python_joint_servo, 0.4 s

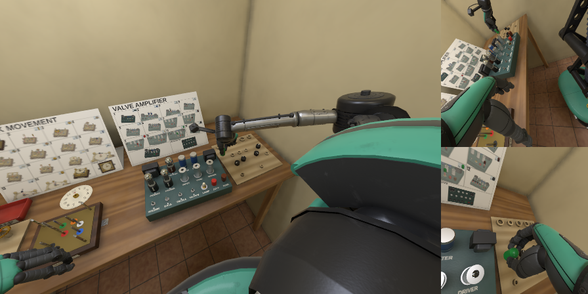R joints 72 74 -90 121 39 -83 103, 435 -340 141, 1 1 -100, 67 -74 0, 12, tips 15 35 123, 25 62 125, 5 62 125, -10 42 56, -22 41 51. L joints 100 92 -116 128 108 -50 -52, 316 243 163, 0 0 -100, -26 97 0, 96, tips 15 12 123, 21 -106 124, 4 -106 125, -13 -107 122, -28 -104 102. Torso joints 385. Base. Head -37 42. Camera 74 -50 589, 58 -45 -68, -60 -80 1
right.servo_j([1.263, 1.288, -1.575, 2.108, 0.675, -1.449, 1.802])
right.gripper.move(0.012)
right.move_thumb(0.015, 0.035, 0.123)
right.move_index(0.025, 0.062, 0.125)
right.move_middle(0.005, 0.062, 0.125)
right.move_ring(-0.010, 0.042, 0.056)
right.move_little(-0.022, 0.041, 0.051)
left.servo_j([1.742, 1.612, -2.027, 2.227, 1.891, -0.872, -0.911])
left.gripper.move(0.096)
left.move_thumb(0.015, 0.012, 0.123)
left.move_index(0.021, -0.106, 0.124)
left.move_middle(0.004, -0.106, 0.125)
left.move_ring(-0.013, -0.107, 0.122)
left.move_little(-0.028, -0.104, 0.102)
torso.move(0.385)
base.move(0.000, 0.000, 0.000)
head.move(-0.645, 0.733)

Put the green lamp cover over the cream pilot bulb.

right.servo_j([1.332, 1.128, -1.586, 2.323, 0.721, -1.708, 1.948])
right.gripper.move(0.000)
right.move_thumb(0.018, 0.064, 0.110)
right.move_index(0.021, 0.045, 0.118)
right.move_middle(0.005, 0.047, 0.117)
right.move_ring(-0.010, 0.043, 0.056)
right.move_little(-0.022, 0.042, 0.050)
left.servo_j([1.744, 1.613, -2.025, 2.228, 1.891, -0.874, -0.910])
